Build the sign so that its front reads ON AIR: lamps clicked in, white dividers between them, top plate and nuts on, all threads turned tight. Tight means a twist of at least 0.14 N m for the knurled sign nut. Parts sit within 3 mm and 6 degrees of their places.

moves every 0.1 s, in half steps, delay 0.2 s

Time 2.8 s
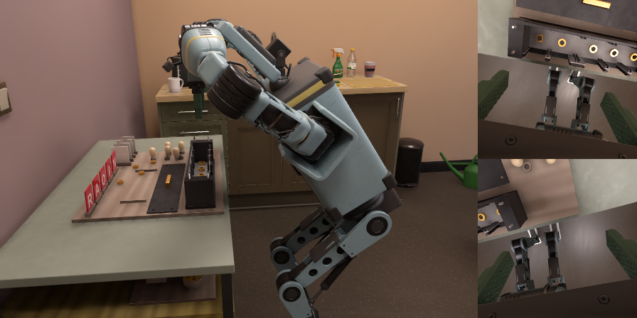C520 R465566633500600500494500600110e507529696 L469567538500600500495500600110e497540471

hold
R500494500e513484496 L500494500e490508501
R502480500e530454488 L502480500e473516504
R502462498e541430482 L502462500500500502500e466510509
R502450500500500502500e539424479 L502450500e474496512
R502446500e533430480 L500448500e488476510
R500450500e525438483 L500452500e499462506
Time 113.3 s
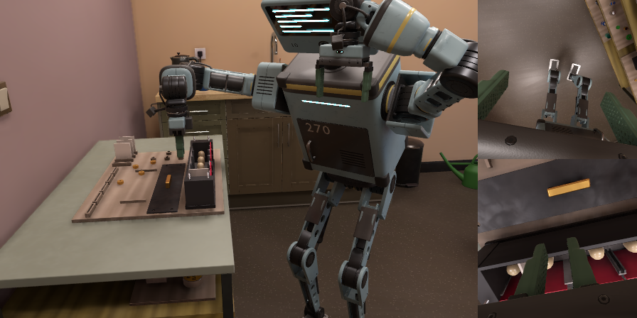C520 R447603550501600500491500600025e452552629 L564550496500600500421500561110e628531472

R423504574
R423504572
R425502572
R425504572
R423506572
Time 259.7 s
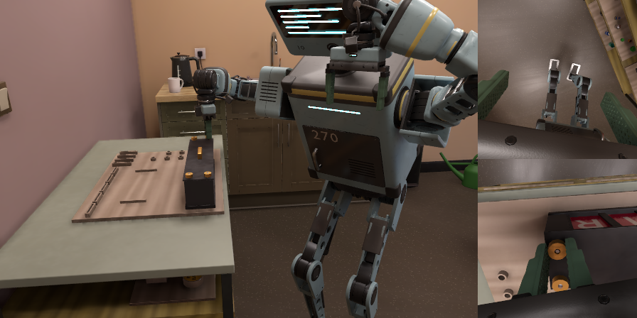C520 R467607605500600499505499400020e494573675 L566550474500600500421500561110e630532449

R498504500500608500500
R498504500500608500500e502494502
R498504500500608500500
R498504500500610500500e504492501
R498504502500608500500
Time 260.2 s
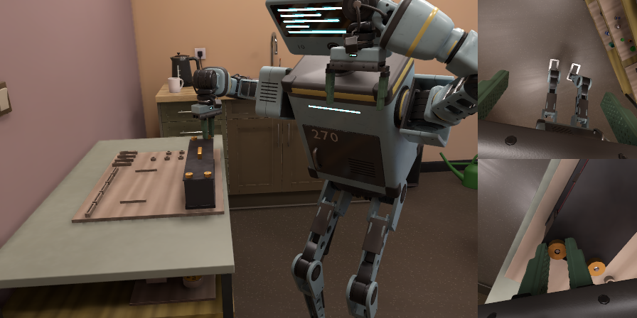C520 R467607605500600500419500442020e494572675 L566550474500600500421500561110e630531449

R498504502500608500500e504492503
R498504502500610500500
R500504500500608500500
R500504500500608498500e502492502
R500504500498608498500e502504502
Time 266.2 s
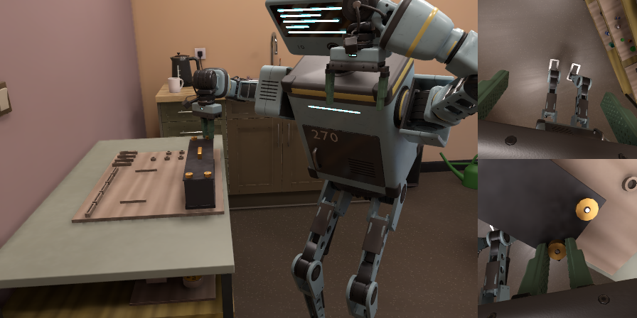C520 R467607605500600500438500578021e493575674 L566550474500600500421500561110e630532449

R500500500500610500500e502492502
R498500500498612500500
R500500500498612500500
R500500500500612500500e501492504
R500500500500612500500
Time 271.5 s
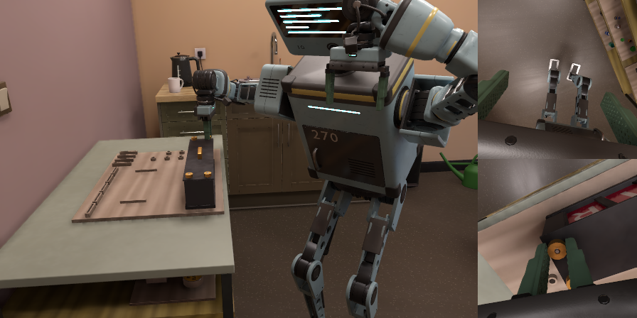C520 R467607605500600500472500404021e493578673 L566550474500600500421500561110e630532449

R500500498500612500500
R500500498500612500500e500492500
R500500498500612500500
R500500498500610498500
R500500498500612498500e500492502
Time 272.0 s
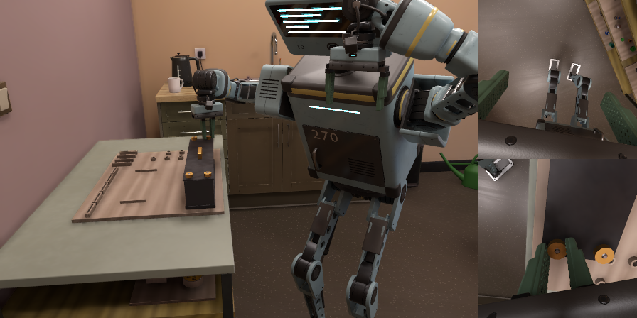C520 R467607605500600500403500475021e493576674 L566550474500600500421500561110e630531449

R498500498500610500500
R498500498500610500500
R498500500498612500500
R498500500498614500500e504492503
R498500500500612500500
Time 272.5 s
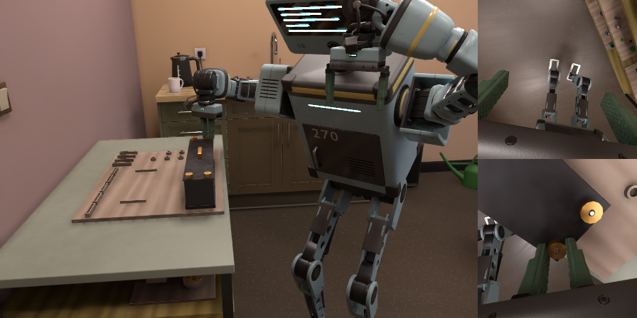C520 R467607605500600500430500571021e493575674 L566550474500600500421500561110e630531449

R498500500500612500500
R498500500500612500500
R498500500500612500500e501490504
R498500500500612500500
R498500500498612500500
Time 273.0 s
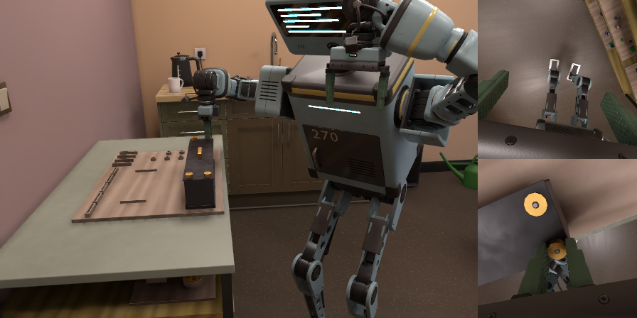C520 R467607605500600500526500596021e494573674 L566550474500600500421500561110e630531449

R498500500498612500500
R498500502500614500500e500494502
R498500502500606500500
R498500502500564500500
R500500502500522500500
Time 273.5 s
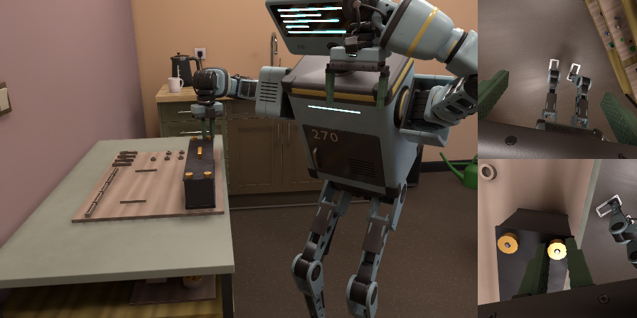C520 R467607605500600499597500525021e494572675 L566550474500600500421500561110e630531449

R500500502500504500500
hold
R500500502500500500510
R500500502500500500506
hold
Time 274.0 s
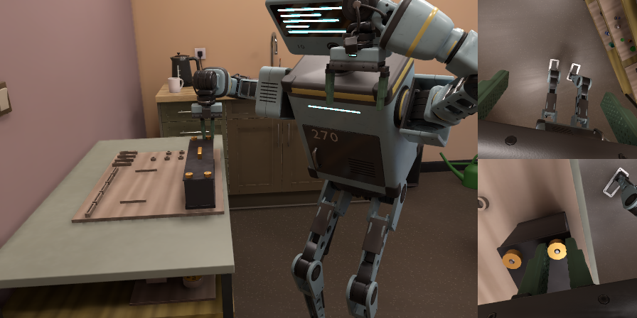C520 R467607605500600499600500506021e494572675 L566550474500600500421500561110e630531449

hold
R500500498500492500500
R500500500500452500500e496498499
R500500500500410500500
R500500500500392500500
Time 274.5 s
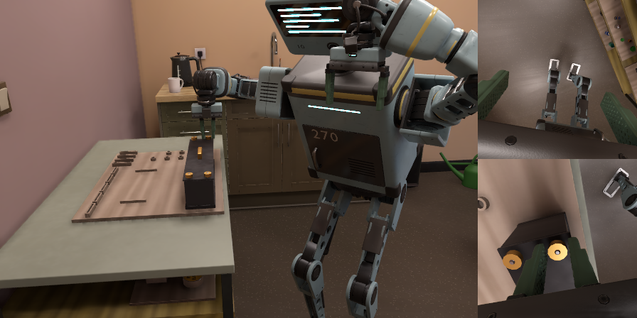C520 R467607605500600499599500513027e494572675 L566550474500600500421500561110e630531449

R500500500500390500500e498502500
R500502500500390500500
R500500500500388500500
R500500500500388502500
R500500500500388502500e502500502
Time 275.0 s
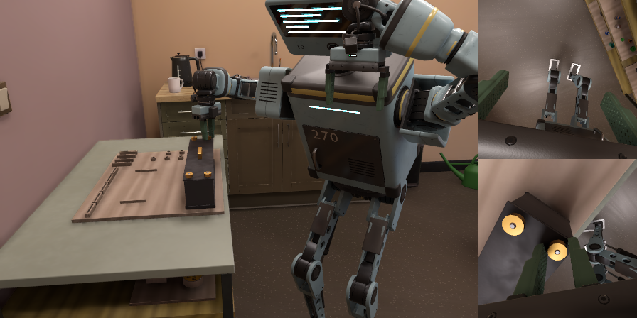C520 R467607605501600499542500591027e494574674 L566550474500600500421500561110e630532449

R500500500500388500500
R500500500500388500500
R500500500500388500500
R500500500502388500500
R500500500500388502500e500500498
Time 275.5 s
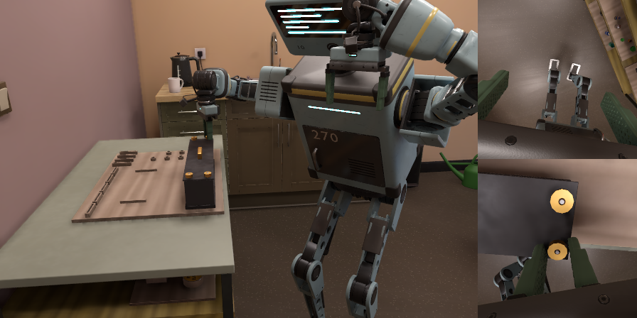C520 R467607605500600499443501582027e494575674 L566550474500600500421500561110e630532449

R500500500500390502500
R500500500500388500500
R500502500500388500500
R500500500500388500500
R500500500500388502500e500498500
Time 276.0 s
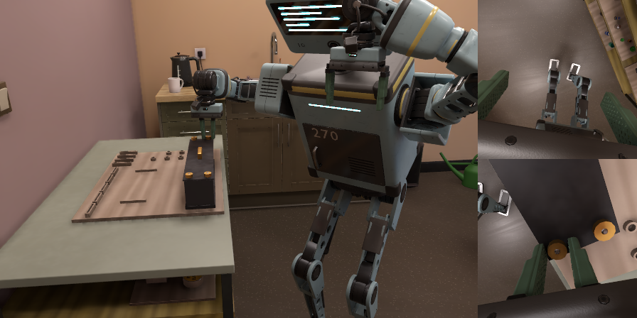C520 R467607605501600499400500492027e493577674 L566550474500600500421500561110e630531449

R500500500500388502500
R500500500500388500500
R500498500500386500500
R500500500500388500500
R500500500500390502500e505486507
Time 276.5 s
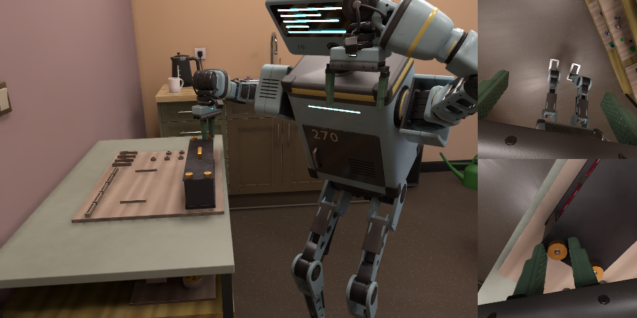C520 R467607605500600499458500409027e493578673 L566550474500600500421500561110e630531449

R500500500500388502500
R502500500500388500500e502492502
R500500500500396500500
R498502500500436500500
R500500500500476500500
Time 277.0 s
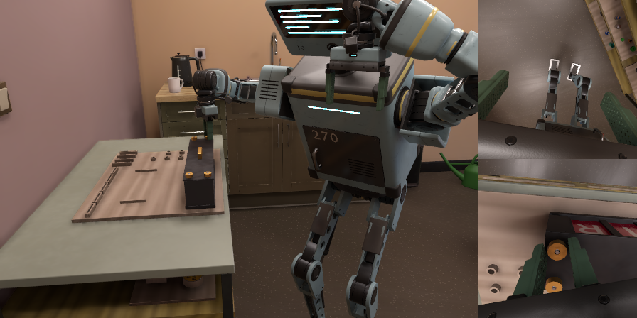C520 R467607605500600500557499418027e493576674 L566550474500600500421500561110e630531449

R500500500
R500500500500500500473
hold
hold
hold
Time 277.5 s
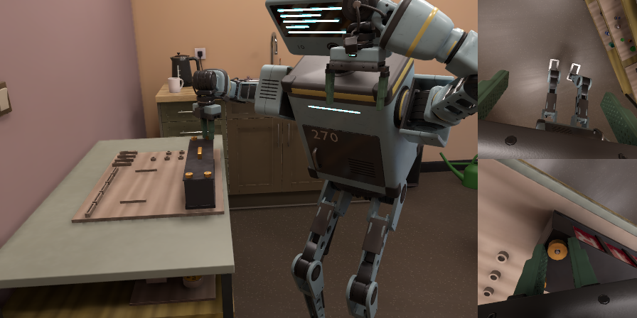C520 R467607605500600500572499430021e493577674 L566550474500600500421500561110e630532449

R500500500500508500500
R500500500500548500500
R500500500500590500500
R500500500500608500500e503492505
R500500500500610500500
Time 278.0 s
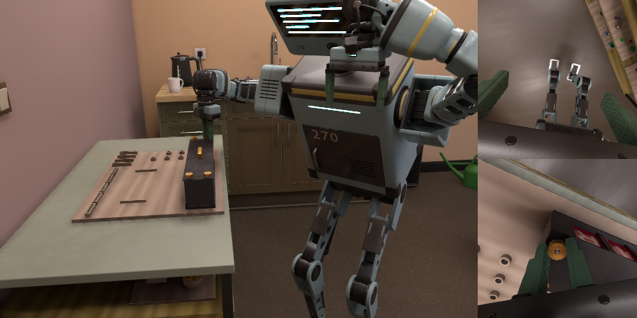C520 R467607605500600500553499415020e493577674 L566550474500600500421500561110e630532449

R500500500500610500500
R500500500500612500500e500494500
R500500500500612498500
R500500500500612498500
R500500500500612500500e500492500
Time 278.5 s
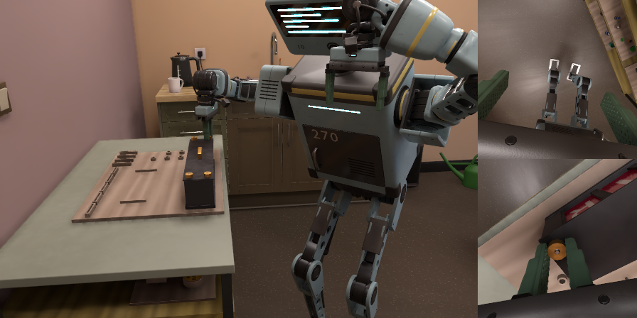C520 R467607605500600500454500411020e494575674 L566550474500600500421500561110e630531449

R500500500500612500500
R500500500500612500500
R500500500500610500500e500492500
R500500500500612500500
R500500500500612500500
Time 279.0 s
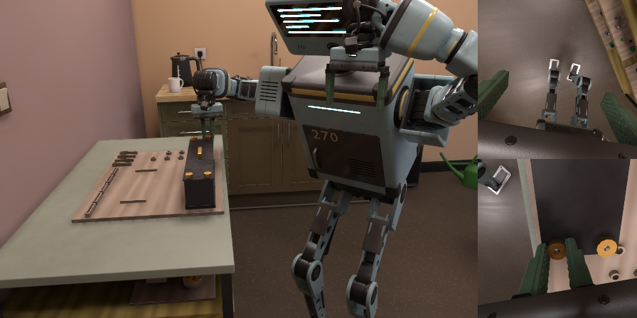C520 R467608605500600500400500496020e494573675 L566550474500600500421500561110e630531449

R498500500498612498500e500494502
R498500500498612498500
R498500500500612500500
R498500500500612500500e502490500
R498500500500612500500
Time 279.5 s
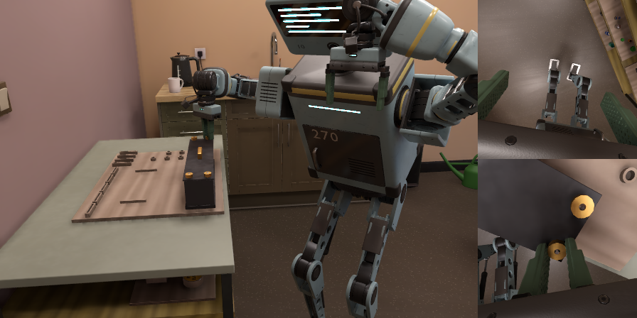C520 R467608605500600500446501584020e494572675 L566550474500600500421500561110e630531449

R498500500500612500500
R498500500500612500500
R498500500500612500500e502492502
R498500500500612500500
R498500500500606500500e496508497
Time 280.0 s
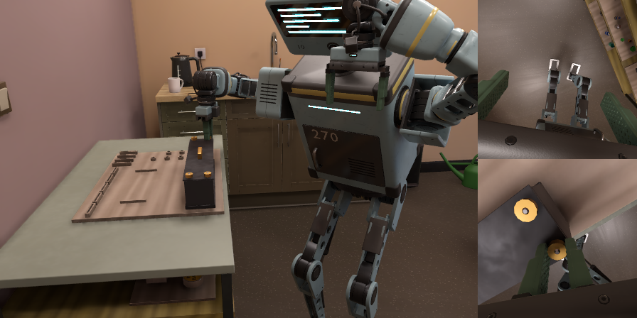C520 R467608605500600500546500589020e494570675 L566550474500600500421500561110e630531449

R498500500500568500500
hold
R500500500498506500500
hold
hold
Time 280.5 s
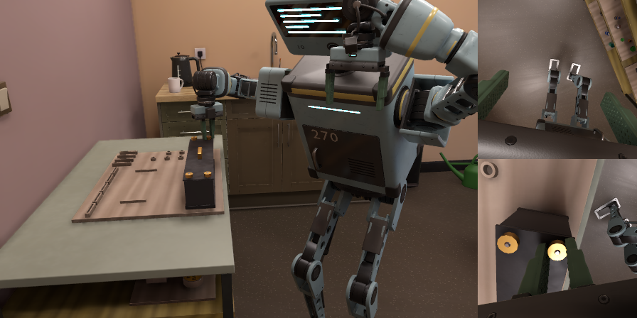C520 R467608605500600500588500548020e494572675 L566550474500600500421500561110e630532449

R500500500500544500504
R500500500500580500500
R500500500500560500500
R500500500500522500500
hold
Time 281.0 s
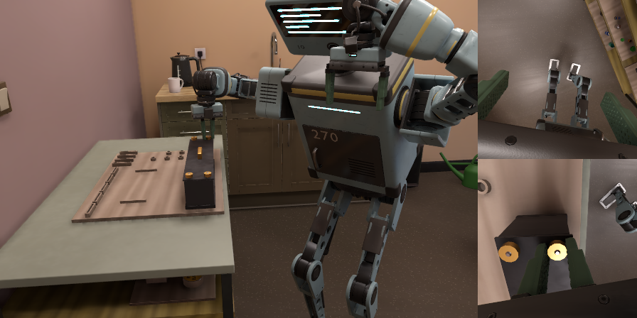C520 R467608605500600499599500514021e495572675 L566550474500600500421500561110e630532449

hold
hold
hold
R500500500500500500510
hold
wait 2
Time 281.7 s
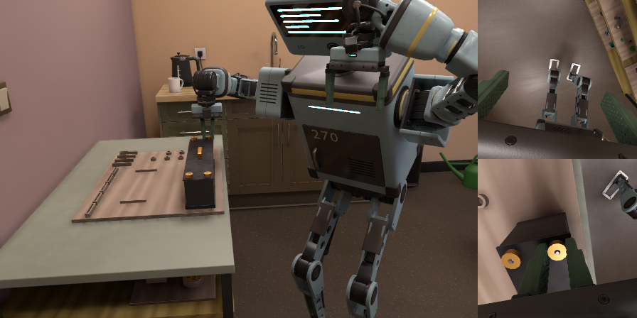C520 R467608605500600499599500510027e495572675 L566550474500600500421500561110e630532449

R500490500
R500472500
R500448500500500500540
R500422500500500500540
R498412500500500500540
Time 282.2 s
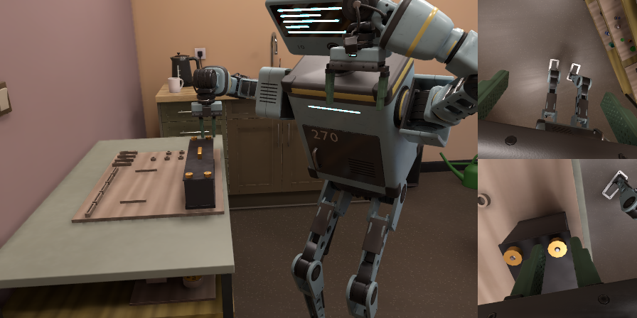C520 R467603605500600499599500510037e493572674 L566550474500600500421500561110e630532449

R500418500502500500540e474464482
R500426500502502498537e487442492
R500442498500500498500e498442498
R500458498e500462498
R500478500e502480500
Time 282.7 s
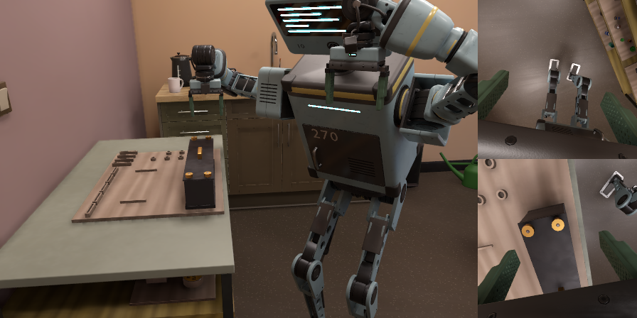C520 R467582605501600500600500510109e487562671 L566550474500600500421500561110e630532449

hold
hold
hold
hold
hold
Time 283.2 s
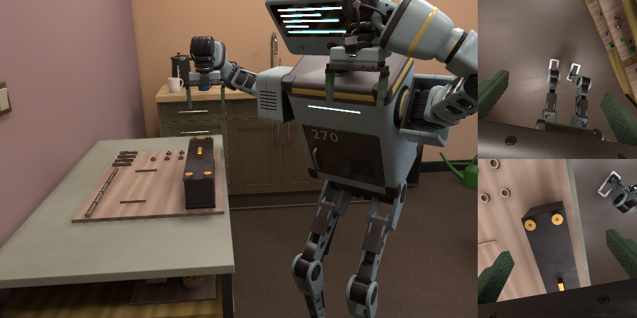C520 R467578605501600499599499510110e487559670 L566550474500600500421500561110e630531449

hold
hold
hold
hold
hold
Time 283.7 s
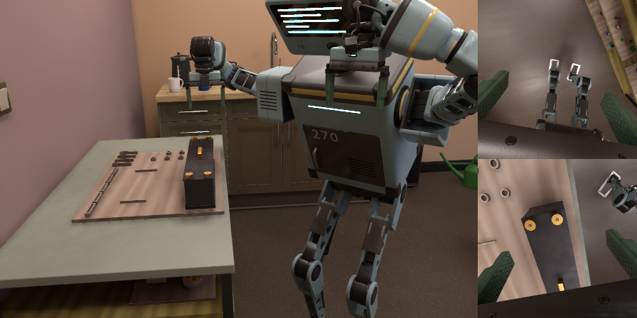C520 R467578605501600499599499510110e487559670 L566550474500600500421500561110e630531449

hold
hold
hold
hold
hold
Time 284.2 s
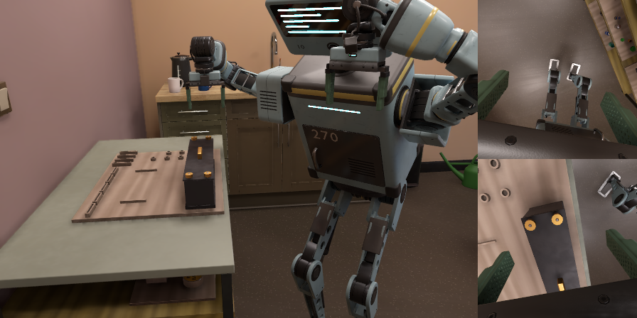C520 R467578605501600499599499510110e487559670 L566550474500600500421500561110e630531449

done
